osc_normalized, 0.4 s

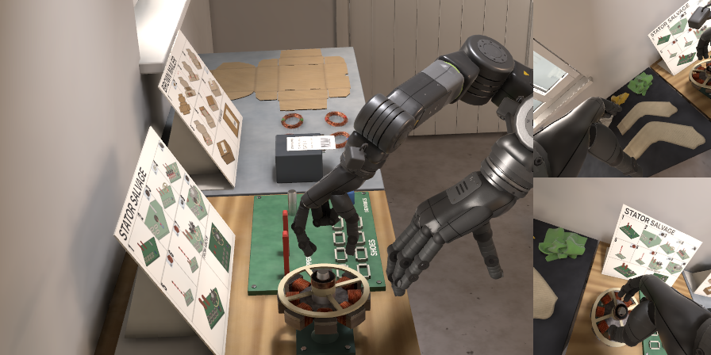R 645 -31 209, -7 21 -98, 92 -36 -14, 52, tips 15 13 124, 24 80 125, 6 80 125, -10 40 67, -22 39 60. L 527 283 360, -1 0 -100, -100 0 1, 96, tips 15 12 123, 21 -106 124, 4 -106 125, -13 -107 122, -28 -104 102. Base. Camera 723 1145 939, 1 -89 -45, -100 1 -5

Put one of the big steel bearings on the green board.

[0.056, -0.145, 0.103, -0.250, -0.088, 0.006, -0.09, 0.000, 0.000, 0.000, 0.000, 0.000, 0.000, 0.000, 0.000, 0.000, 0.000, 0.000, 0.000, 0.000, 0.000, 0.000, 0.000, 0.000, 0.000, 0.000, 0.000, 0.000, -1.00, 0.000, 0.000, 0.000, 0.000, 0.000, 0.000, 0.000, 0.000, 0.000, 0.000, 0.000, 0.000, 0.000, 0.000, 0.000, 0.000, 0.000, 0.000]
